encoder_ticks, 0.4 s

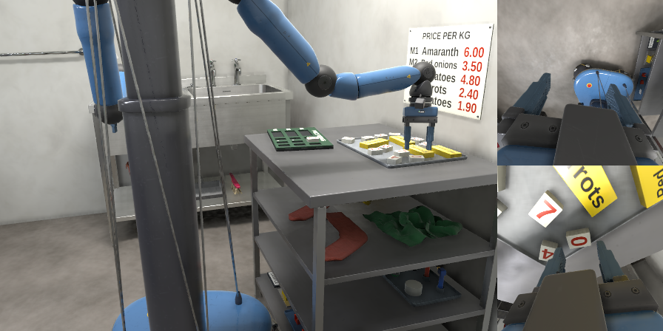R joints 82 34 64 -10 -101 -73, 121 -756 877, -17 3 -98, -18 -98 0, 54. L joints 12 6 108 0 -114 -12, 450 293 882, 0 0 -100, 0 -100 0, 94. Torso joints 705. Base. Camera -1142 -297 1216, 95 6 -30, 5 -100 -3
2978,2434,2778,1937,898,1214,54,2183,2112,3279,2048,753,1913,94,705,0,0,2048

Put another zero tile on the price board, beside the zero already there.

2978,2432,2747,1938,931,1220,54,2183,2112,3279,2048,753,1913,94,705,0,0,2048
